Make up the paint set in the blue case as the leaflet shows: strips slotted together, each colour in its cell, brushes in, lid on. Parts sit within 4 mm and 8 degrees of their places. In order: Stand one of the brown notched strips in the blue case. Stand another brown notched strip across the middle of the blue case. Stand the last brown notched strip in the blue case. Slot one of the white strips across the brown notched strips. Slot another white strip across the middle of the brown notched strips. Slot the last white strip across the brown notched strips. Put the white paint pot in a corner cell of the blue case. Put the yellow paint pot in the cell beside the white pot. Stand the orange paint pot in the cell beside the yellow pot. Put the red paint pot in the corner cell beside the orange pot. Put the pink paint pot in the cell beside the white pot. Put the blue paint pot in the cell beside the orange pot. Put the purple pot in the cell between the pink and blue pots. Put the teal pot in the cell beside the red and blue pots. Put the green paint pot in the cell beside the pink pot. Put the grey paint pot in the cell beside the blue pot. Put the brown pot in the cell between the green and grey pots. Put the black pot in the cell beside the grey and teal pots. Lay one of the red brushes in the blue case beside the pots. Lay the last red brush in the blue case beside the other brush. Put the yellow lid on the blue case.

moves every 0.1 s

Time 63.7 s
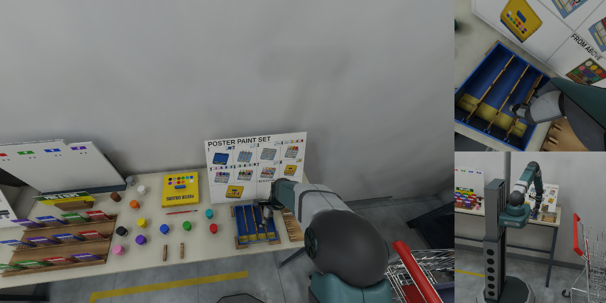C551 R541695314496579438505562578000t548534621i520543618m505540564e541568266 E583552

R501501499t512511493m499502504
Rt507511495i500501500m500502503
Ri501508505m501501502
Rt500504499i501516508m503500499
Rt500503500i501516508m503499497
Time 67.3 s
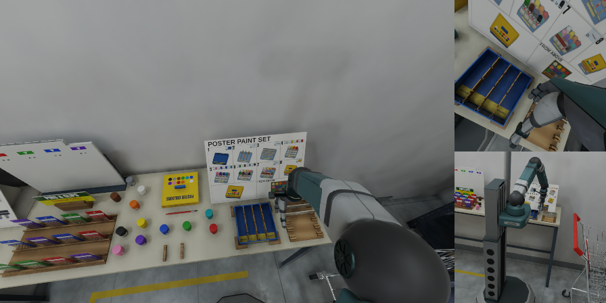C551 R552678316498582443504557582078t515499624i521590625m504593625e545558259 E583552

R501498503513495498500i500488500m500488500
R501500504515495497500i500487500m500488500
R501502505516494496500t500502498i500488500m500488500
R502503505517494496500t500506499i500488500m500488500
R502503504517494495500t500509499i500488500m500488500
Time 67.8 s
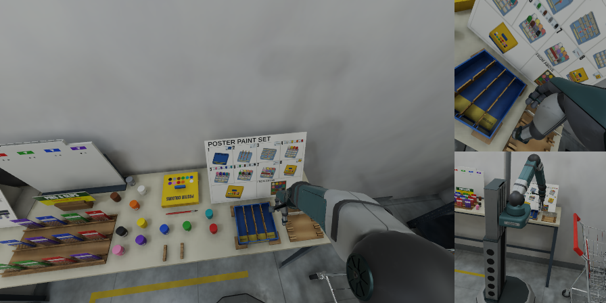C551 R553679319508594467498533594049t515508625i521571625m504573625e544552254 E583552

R502503504517494495500t500511500i500488500m500488500
R501504504517494495500t500512500i500495500m500489500
R501505504516495495500t500512500i500495500m500495500
R501505504515496495500t500512500m500497500
R501504503512496496500t500512500
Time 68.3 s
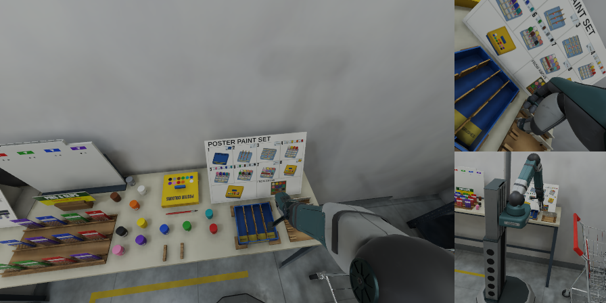C551 R554681322518598496491506599020t515526625i521561626m504562625e544551252 E583552

R501503502509497496500t500503499i500497499m500498499
R500501501505498498500t501512496i499491497m500495498
R500501500t500503500i500499500m500499500
Rt500512497i500495498m500497499
Rt501518494i500490496m500495498
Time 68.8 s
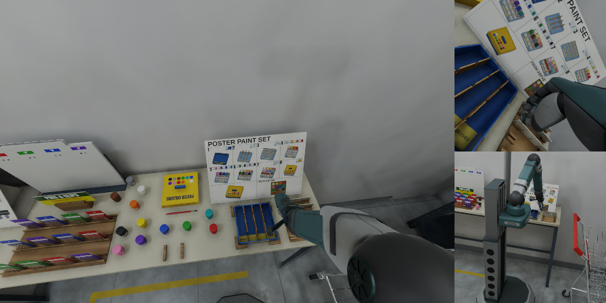C551 R554682323521598502489500599002t516539622i521554623m504557624e544551253 E583552

Rt500498501i500502501m500501501 B501500499
Rt499492504i500508503m500504502 B509500499
R500500500 B524500500
Rt500496501 B540500500
B550500500
